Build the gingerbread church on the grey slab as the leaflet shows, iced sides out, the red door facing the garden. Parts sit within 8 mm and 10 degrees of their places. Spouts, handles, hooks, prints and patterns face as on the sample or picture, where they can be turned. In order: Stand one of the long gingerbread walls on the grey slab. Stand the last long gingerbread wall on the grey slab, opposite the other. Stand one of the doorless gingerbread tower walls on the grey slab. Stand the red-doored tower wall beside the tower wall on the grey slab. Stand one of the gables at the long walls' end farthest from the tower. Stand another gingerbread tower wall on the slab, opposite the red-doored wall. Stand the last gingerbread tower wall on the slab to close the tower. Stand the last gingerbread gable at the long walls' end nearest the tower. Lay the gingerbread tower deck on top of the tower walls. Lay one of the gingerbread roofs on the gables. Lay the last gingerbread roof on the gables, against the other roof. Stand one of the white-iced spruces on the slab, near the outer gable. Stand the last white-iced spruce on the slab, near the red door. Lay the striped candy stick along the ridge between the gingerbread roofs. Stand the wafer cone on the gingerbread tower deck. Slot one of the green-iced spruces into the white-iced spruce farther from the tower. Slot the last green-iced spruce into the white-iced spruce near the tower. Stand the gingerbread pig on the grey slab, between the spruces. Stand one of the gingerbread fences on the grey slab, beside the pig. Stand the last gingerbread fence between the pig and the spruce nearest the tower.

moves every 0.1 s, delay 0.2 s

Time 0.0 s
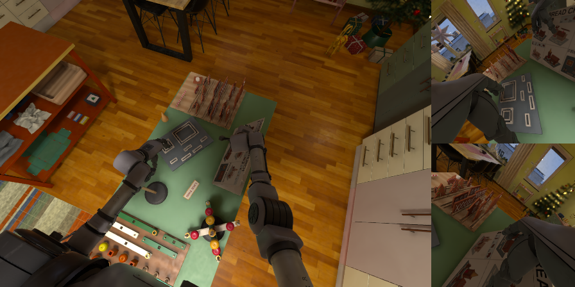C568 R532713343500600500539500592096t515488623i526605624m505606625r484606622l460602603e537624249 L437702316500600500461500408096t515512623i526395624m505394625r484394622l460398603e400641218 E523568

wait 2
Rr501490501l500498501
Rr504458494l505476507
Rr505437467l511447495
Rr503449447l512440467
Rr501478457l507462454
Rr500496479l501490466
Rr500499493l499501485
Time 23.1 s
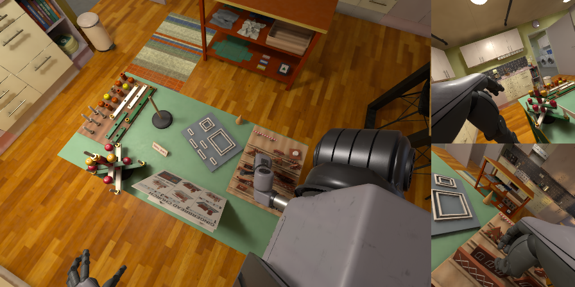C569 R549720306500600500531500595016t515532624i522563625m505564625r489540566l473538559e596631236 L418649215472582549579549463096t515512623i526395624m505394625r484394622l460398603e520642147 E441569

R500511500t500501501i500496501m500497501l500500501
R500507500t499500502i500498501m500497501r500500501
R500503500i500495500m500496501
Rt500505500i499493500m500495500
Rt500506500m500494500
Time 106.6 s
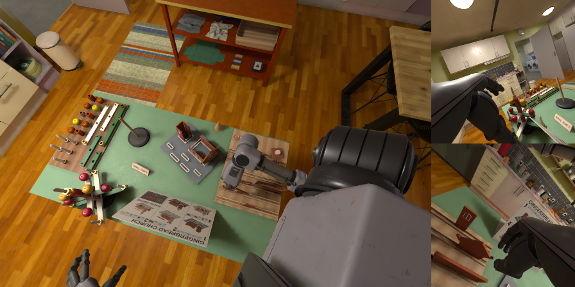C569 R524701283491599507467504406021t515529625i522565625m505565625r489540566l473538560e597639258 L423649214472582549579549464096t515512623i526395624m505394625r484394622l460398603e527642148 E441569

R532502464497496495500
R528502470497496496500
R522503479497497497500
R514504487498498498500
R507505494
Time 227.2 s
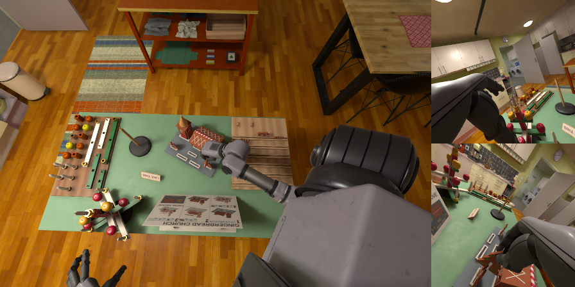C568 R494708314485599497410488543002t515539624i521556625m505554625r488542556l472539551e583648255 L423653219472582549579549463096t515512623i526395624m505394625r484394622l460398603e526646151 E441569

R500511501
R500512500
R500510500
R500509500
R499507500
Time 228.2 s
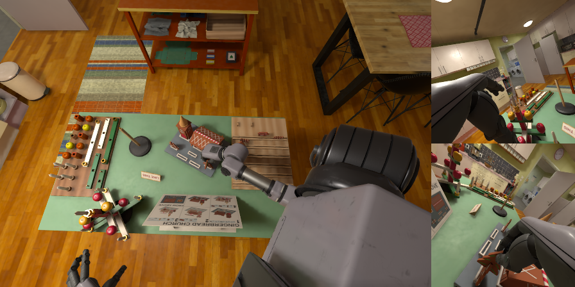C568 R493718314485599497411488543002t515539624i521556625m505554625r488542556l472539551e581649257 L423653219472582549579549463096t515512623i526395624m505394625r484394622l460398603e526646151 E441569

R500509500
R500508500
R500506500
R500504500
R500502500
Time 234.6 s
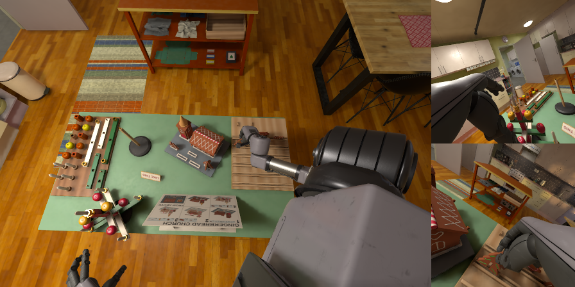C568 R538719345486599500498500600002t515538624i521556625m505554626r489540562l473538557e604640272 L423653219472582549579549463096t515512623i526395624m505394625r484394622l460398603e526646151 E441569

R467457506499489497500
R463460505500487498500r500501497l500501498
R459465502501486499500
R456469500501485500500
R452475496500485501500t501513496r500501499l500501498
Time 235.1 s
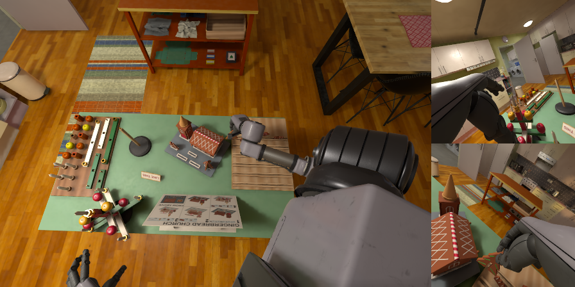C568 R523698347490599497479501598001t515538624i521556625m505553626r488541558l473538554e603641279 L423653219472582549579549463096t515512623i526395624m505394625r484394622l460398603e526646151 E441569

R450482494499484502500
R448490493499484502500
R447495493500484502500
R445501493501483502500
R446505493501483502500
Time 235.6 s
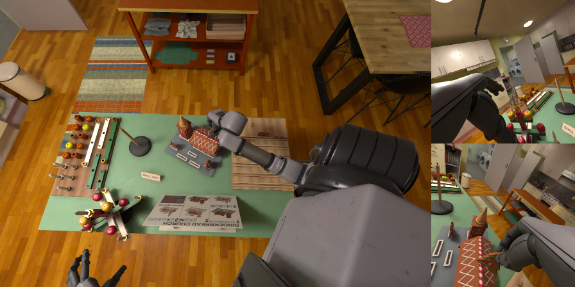C568 R497688345489599494452500588002t515538625i521555625m505553626r488542557l472539551e582650278 L423653219472582549579549463096t515512623i526395624m505394625r484394622l460398603e526646151 E441569

R448509494501484502500
R448512494501484502500
R448516496501483503500
R449518498501484503500
R453519500501485502500
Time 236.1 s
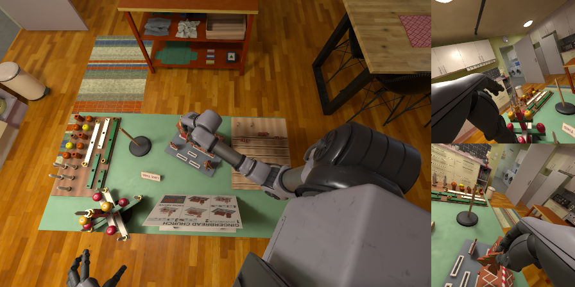C568 R469692341488599492428497570002t515538625i521555625m505553626r488542556l472539551e556653276 L423653219472582549579549463096t515512623i526395624m505394625r484394622l460398603e526646151 E441569

R455520501502485502500
R464519503502488503500
R475517503502492502500
R487514502501496501500
R495510501501498501500
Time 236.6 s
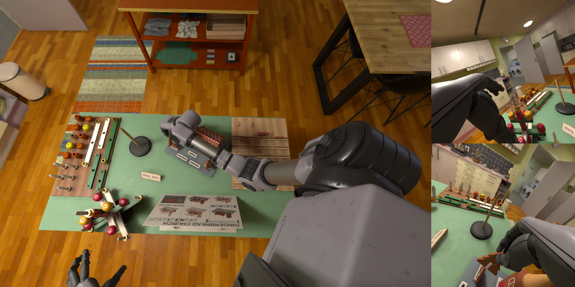C568 R446702341487599491413493549002t515538625i521555625m505553626r488542556l472539551e537650283 L423652219472582549579549463096t515512623i526395624m505394625r484394622l460398603e526646151 E441569

R500506501
hold
R500500500
hold
hold
hold
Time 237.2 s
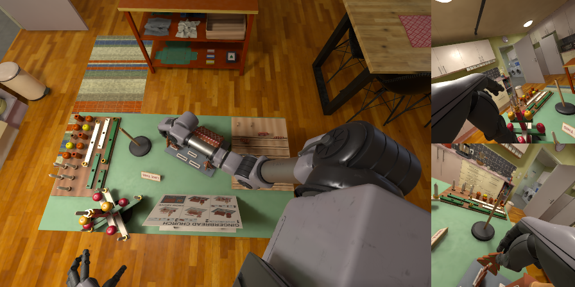C568 R444705342486599492412491546002t515538625i521555625m505553626r488542556l472539551e533649284 L423653219472582549579549463096t515512623i526395624m505394625r484394622l460398603e526646151 E441569

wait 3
R500500500501499499500
R500501500503498499500
R499501500504497499500
R500501499504497499500
R500500499504497499500
R500501499504497500500
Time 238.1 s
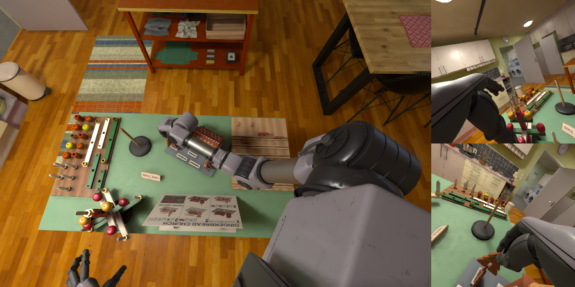C568 R444706342488599496410491543002t515538625i521555625m505553626r488542556l472539551e533649284 L423653219472582549579549463096t515512623i526395624m505394625r484394622l460398603e526646151 E441569

R500503500
R500505500501500500500
R500507500
R500507500
R500507500
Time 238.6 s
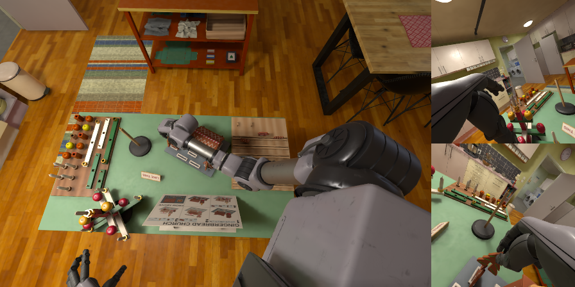C568 R444707342488599500409489540002t515538625i521555625m505553626r488542556l472539551e533649283 L423653219472582549579549463096t515512623i526395624m505394625r484394622l460398603e526646151 E441569

R500509500
R500511500
R500512500
R500511500
R500509500m500492496r500501499l500501499
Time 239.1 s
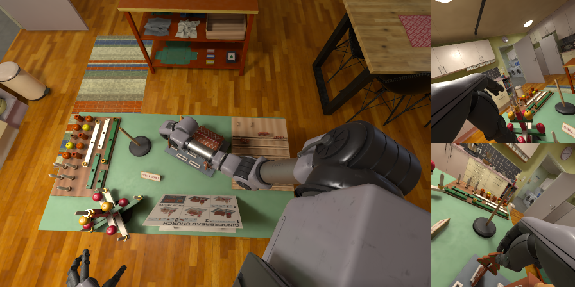C568 R444712342488599500409489540002t515538625i521555625m505553626r488542556l472539551e532648283 L423653219472582549579549463096t515512623i526395624m505394625r484394622l460398603e526646151 E441569

R500507500
R500507500
R500507500
R500507500
R500508500
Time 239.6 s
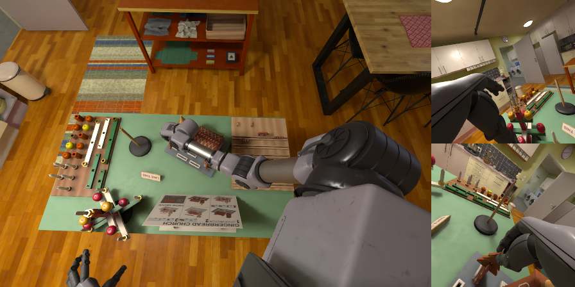C568 R444717342488599500409489540002t515538625i521555625m505553626r488543556l472540551e531648284 L423653219472582549579549463096t515512623i526395624m505394625r484394622l460398603e526646151 E441569

R500509500
R500508500
R500508500
R500506500
R500504500
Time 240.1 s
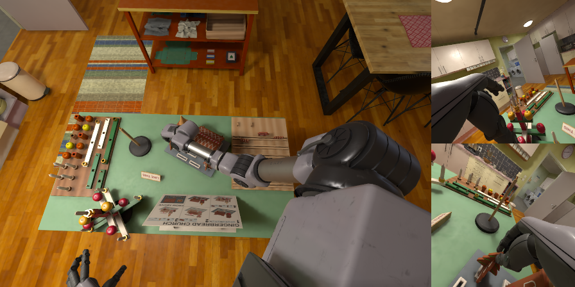C568 R444721342488599500409489540002t515538625i521555625m505553626r488543556l472540551e530647285 L423653219472582549579549463096t515512623i526395624m505394625r484394622l460398603e526646151 E441569

hold
R500501500
hold
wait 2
R501500500t500506498i500496499m500496498
Rt499500500i500499500m500499500
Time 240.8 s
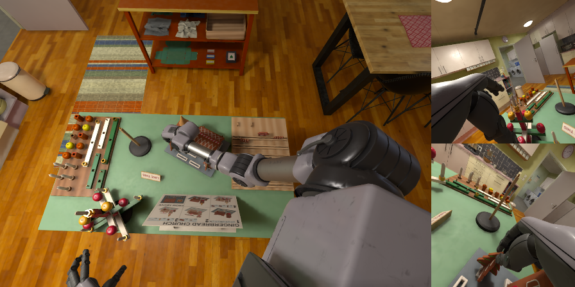C568 R444723342488599500409489540002t515538625i521555625m505553626r488543556l472540551e529647286 L423653219472582549579549463096t515512623i526395624m505394625r484394622l460398603e526646151 E441569

Rt500499500i500501500m500501500
hold
Rt500500499i500502500m500501500
R500499500t500499500m500501500
R500496500t500495500i500505500m500505500
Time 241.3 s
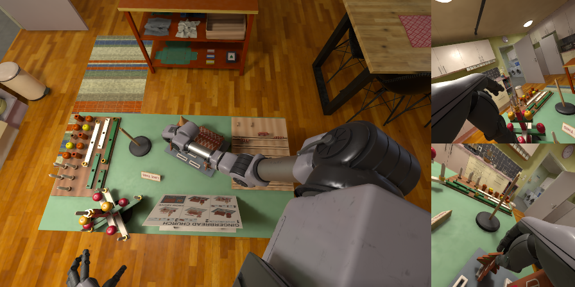C568 R444723342488599500409489540005t515536625i521557625m505555626r488543556l472540551e529647286 L423653219472582549579549463096t515512623i526395624m505394625r484394622l460398603e526646151 E441569

R500492500t500494500i501506500m500509499r500498505l500499504
R500487499t500496500i500504500m500507499r500499505l501497505
R501482499m500503499r500499505l501498506
R506481499501497499500r500499505l500499505
R513484498502495499500r500499505
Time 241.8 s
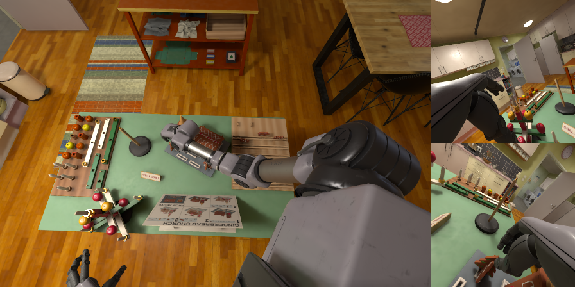C568 R444718342488599500409489540017t515531625i522563625m505563625r488542560l473538555e531648285 L423653219472582549579549463096t515512623i526395624m505394625r484394622l460398603e526646151 E441569

R524488497503491498500r500499504l500500502
R533490495503487497500i500501500m500501500l500500501
R542490495504484497500t500498500i500502500m500502500
R547490495504482497500
R550491496504481497500
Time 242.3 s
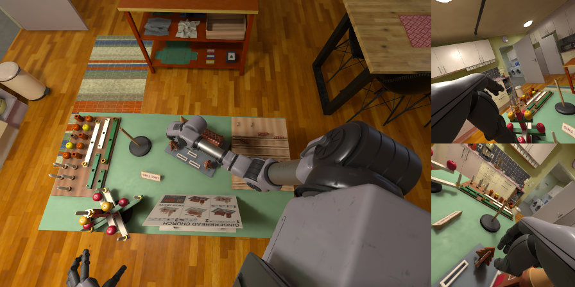C568 R455711340491600503404491525018t515531625i522563625m505563625r489540566l473538559e541651283 L423653219472582549579549463096t515512623i526395624m505394625r484394622l460398603e525646151 E441569

R551491498503480497500i500501500
R551493500503480496500
R550494501503481496500
R550496501503481497500
R551498502503480497500
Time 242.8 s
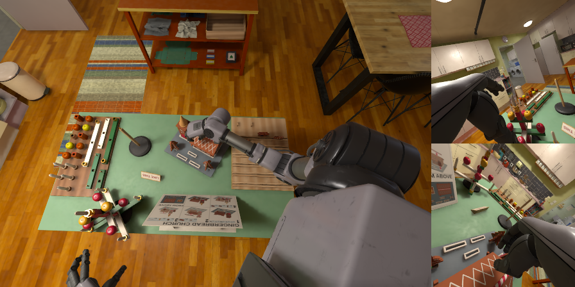C568 R482706339495600509401496491021t515529625i522565626m505565625r489540566l473538559e567651288 L423653219472582549579549463096t515512623i526395624m505394625r484394622l460398603e525646151 E441569

R551499504503481496500
R551499505503481496500
R551501507502481496500
R549503508502480497500
R548505510502480496500
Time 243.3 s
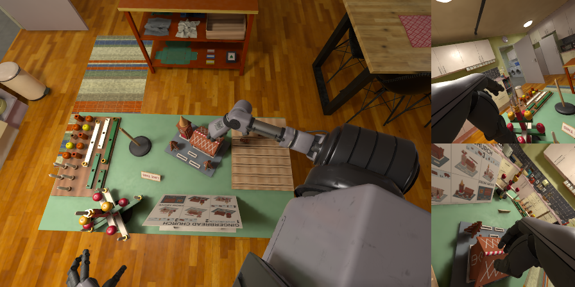C568 R508705341497599514410504457021t515529625i522565626m505565625r489540566l473538559e593640301 L423653219472582549579549463096t515512623i526395624m505394625r484394622l460398603e525646151 E441569

R546508511502481496500
R545509512502481496500
R545511513503481496500
R546511513502481496500
R546512512501481496500
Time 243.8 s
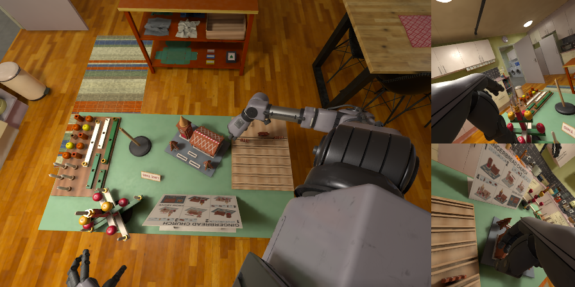C568 R533708346498598517431511428021t515529625i522565626m505565625r489540566l473538559e607623315 L423653219472582549579549463096t515512623i526395624m505394625r484394622l460398603e525646151 E441569

R547512514501480496500
R545514514502480496500
R543516516503480496500
R538517517503481495500
R535518518503482494500
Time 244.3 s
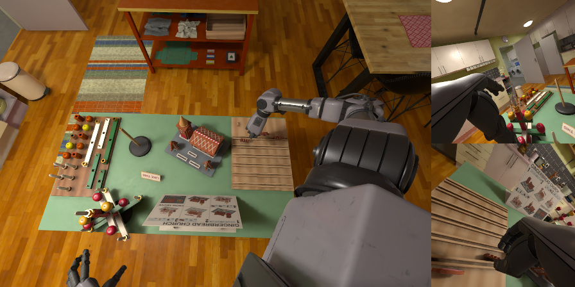C568 R557715354498598520461518410021t515529625i522565626m505565625r489540566l473538559e609616321 L423653219472582549579549463096t515512623i526395624m505394625r484394622l460398603e526646151 E441569

R530519516503483494500
R523519511502485494500
R517518507501488495500
R509514503501493496500
R504510501501496498500
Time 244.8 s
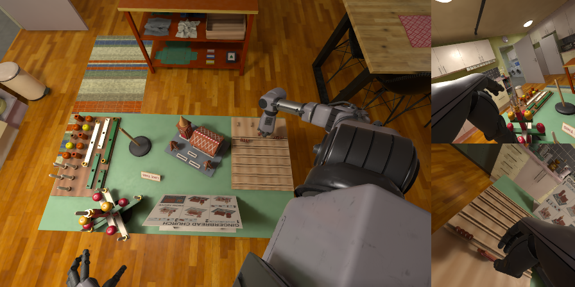C568 R573725361500597524492523403021t515529625i522565626m505565625r489540566l473538559e604623318 L423653219472582549579549463096t515512623i526395624m505394625r484394622l460398603e526646151 E441569

R501506500
hold
hold
hold
hold
R500505500500501499500
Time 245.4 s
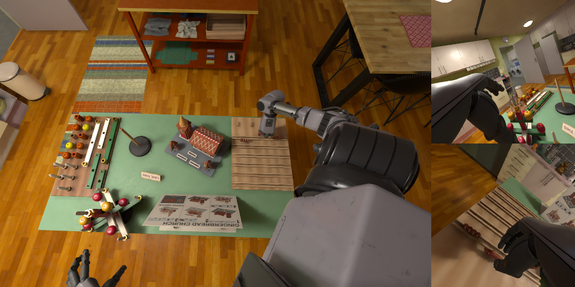C568 R575729362501597524497524403021t515529625i522565626m505565625r489540566l473538559e599628316 L423653219472582549579549463096t515512623i526395624m505394625r484394622l460398603e526646151 E441569

R499511499500502499500t500502500i500498500m500498500
R498517498t501505499m500499500
R499519499t501509498i500496499m500497499r500500498l500500499
R499516500t500503500i500497500m500498500r500500501l500500501
R500511500t500503500i500495500m500496500r500500501
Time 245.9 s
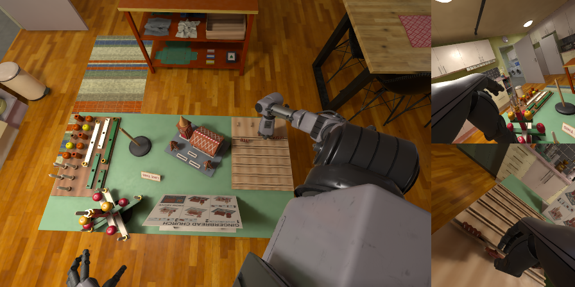C568 R575734362502597524496524403017t515532624i522563625m505563625r489540566l473538559e595631315 L423653219472582549579549463096t515512623i526395624m505394625r484394622l460398603e526646151 E441569

R500506500500500500500m500496501l500500501
Rt500504500i499495500m500495500
Ri500495500m500495500
Rt500504500i499495500m500495500
Rt499500500i500498500m500499500
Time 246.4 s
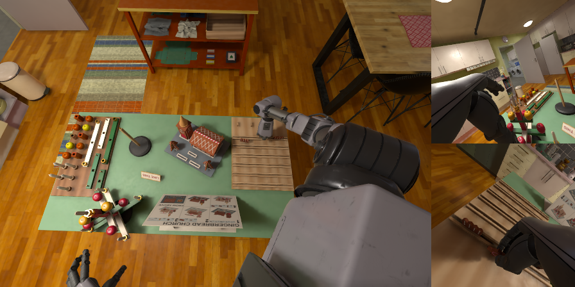C568 R575738362502597524496524403006t515537624i521557626m505558625r489540566l473538560e589635315 L423653219472582549579549463096t515512623i526395624m505394625r484394622l460398603e526646151 E441569

R500499500t500506498i500497499m500498499r500500499l500500499
R500496500t501511496i500496497m500497497r500500497l500500497
R500492500t502513495i500494497m500495497
R501486501t502511496r500500497l500500497
R500481500500501500500i499492498m500494498r500500497l500500498
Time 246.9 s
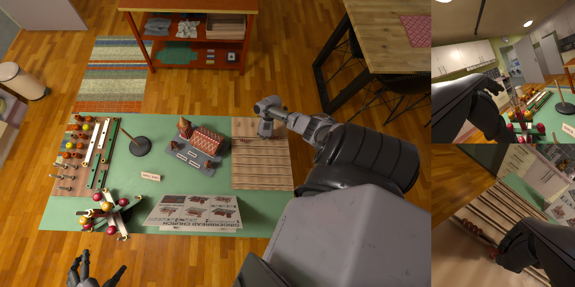C568 R575737362502597524496524403003t515538624i521556625m505556625r489540564l473538558e590634315 L423653219472582549579549463096t515512623i526395624m505394625r484394622l460398603e526646151 E441569

R494477498500503501500l500500498
R485474494500504502500t501510497r500500497l500500498
R475471488499506503500
R466470481498508503500m500495497r500501497l500501498
R459470479498509502500
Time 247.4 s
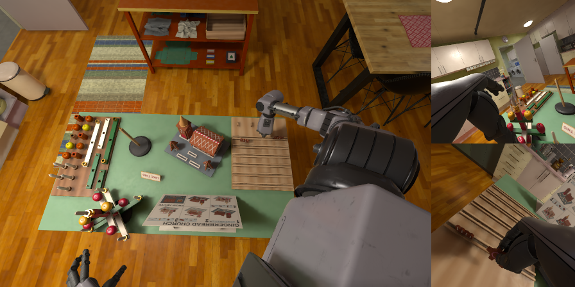C568 R571725360502597525491525403002t515538624i521555626m505555625r489540560l473538555e601627316 L423653219472582549579549463096t515512623i526395624m505394625r484394622l460398603e526646151 E441569

R455473480498509501500
R451476483499507501500r500501498l500501498
R450479484499505500500
R447479483498504500500
R448480482497503499500
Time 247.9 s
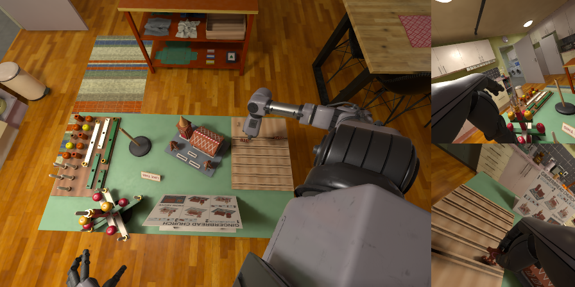C568 R548711350503597522477522405002t515538624i521555626m505555625r488542557l472539552e605623317 L423653219472582549579549463096t515512623i526395624m505394625r484394622l460398603e526646151 E441569

R448481482497502499500
R449482482497502499500
R447485482498502499500
R446490481499503500500
R447498480499504501500
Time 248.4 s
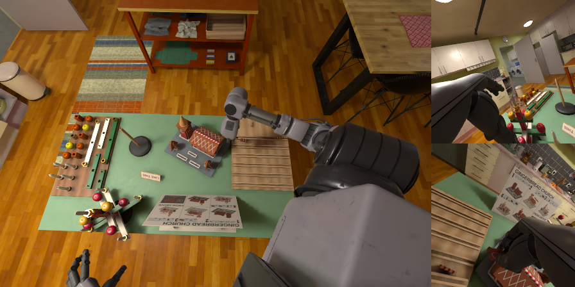C568 R521701340505598517473518406002t515538624i521555626m505555625r488542556l472539551e589637311 L423653219472582549579549463096t515512623i526395624m505394625r484394622l460398603e526646151 E441569

R448506480499505501500
R449517481499506501500
R453526483498506500500
R456533487498505500500
R458538491498505500500
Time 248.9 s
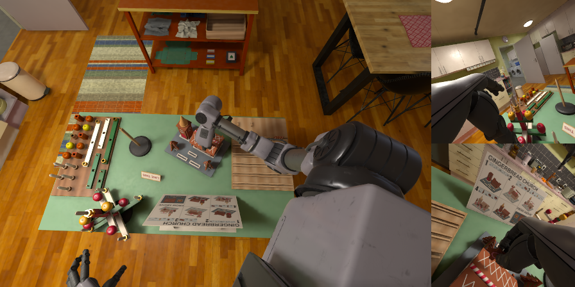C568 R494704330506599515464516408002t515538624i521555626m505555625r488542556l472539551e560649297 L423653219472582549579549463096t515512623i526395624m505394625r484394622l460398603e526646151 E441569

R464540498500505500500
R468542502502505500500
R476537504503504500500
R484531504
R493522504502501501500
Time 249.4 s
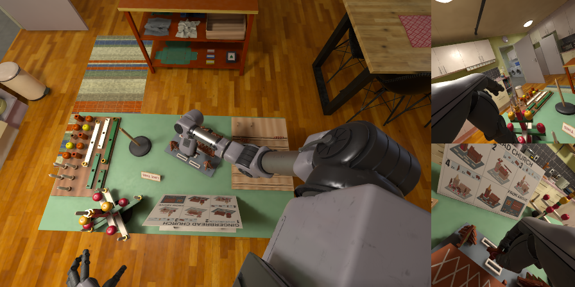C568 R474724327508599512457515411002t515538624i521555626m505555625r488542556l472539551e535647293 L423653219472582549579549463096t515512623i526395624m505394625r484394622l460398603e526646151 E441569

R498513503
R501506502
R501502501
hold
hold
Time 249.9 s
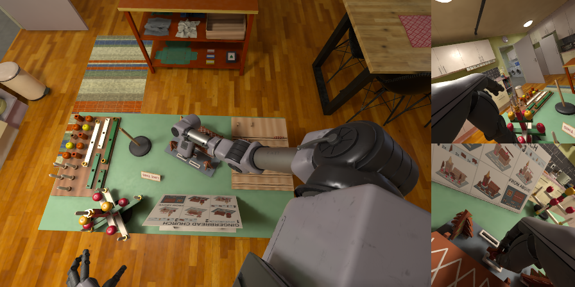C568 R471732329508599514455516412002t515538624i521555626m505555625r488542556l472539551e525643296 L423653219472582549579549463096t515512623i526395624m505394625r484394622l460398603e526646151 E441569

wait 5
R501500500 B501500500
R504500500 B503501500
R507500500 B507503500
R509500500 B509505500
R509500500 B509506500
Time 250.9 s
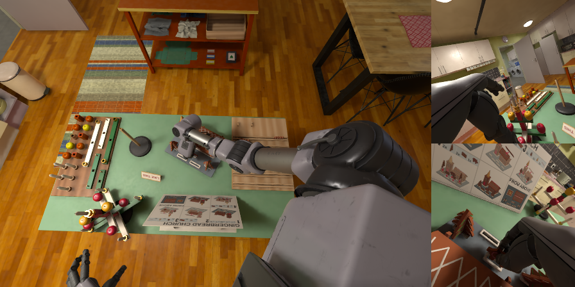C568 R472732329508599514455516412002t515538624i521555626m505555625r488542556l472539551e526643296 L423653219472582549579549463096t515512623i526395624m505394625r484394622l460398603e526646151 E441569

R509500500m500496498r500501500l500501499 B508505500
hold
R502500500
hold
hold
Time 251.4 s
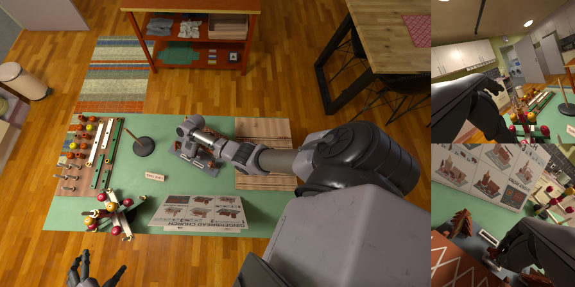C569 R474732325508599514453516413002t515539624i521555626m505555625r488543556l472540550e528645290 L418652216473582550578549461096t515512623i526395624m505394625r484394622l460398603e519645146 E441569

hold
hold
hold
R499501500498501499500
R498501501496502498500
R498501502495502498500
